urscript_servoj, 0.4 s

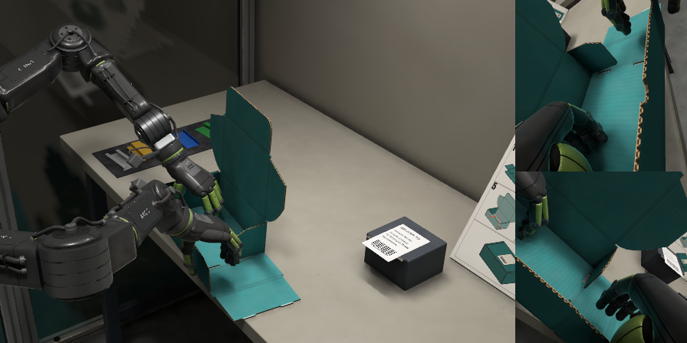R joints 107 38 -113 111 60 -50 65, 514 -82 55, 7 3 -100, 92 39 7, 58, tips 15 10 125, 21 83 125, 4 83 126, -13 84 122, -27 85 109. L joints 110 43 -124 107 76 -34 35, 510 132 17, 1 0 -100, -79 61 -1, 41, tips 15 -19 124, 21 -75 126, 4 -75 125, -12 -76 122, -28 -78 110. Torso joints 293. Base. Camera 374 -1272 960, 17 85 -50, 98 -19 1
servoj([1.8693, 0.6591, -1.9726, 1.9378, 1.0463, -0.8658, 1.1410]) # right
rq_move(102) # right
set_thumb([0.015, 0.010, 0.125]) # right
set_index([0.021, 0.083, 0.125]) # right
set_middle([0.004, 0.083, 0.126]) # right
set_ring([-0.013, 0.084, 0.122]) # right
set_little([-0.027, 0.085, 0.109]) # right
servoj([1.9150, 0.7568, -2.1593, 1.8638, 1.3241, -0.5889, 0.6142]) # left
rq_move(145) # left
set_thumb([0.015, -0.019, 0.124]) # left
set_index([0.021, -0.075, 0.126]) # left
set_middle([0.004, -0.075, 0.125]) # left
set_ring([-0.012, -0.076, 0.122]) # left
set_little([-0.028, -0.078, 0.110]) # left
set_torso([0.293])
set_base([0.000, 0.000, 0.0000])

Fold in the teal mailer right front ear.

servoj([1.8384, 0.4548, -1.9489, 1.6713, 1.1797, -0.8450, 1.0432]) # right
rq_move(101) # right
servoj([1.8975, 0.7564, -2.1670, 1.8667, 1.2940, -0.5824, 0.6391]) # left
rq_move(154) # left
set_thumb([0.018, -0.022, 0.124]) # left
set_index([0.021, -0.072, 0.125]) # left
set_base([0.000, 0.000, -0.0004])
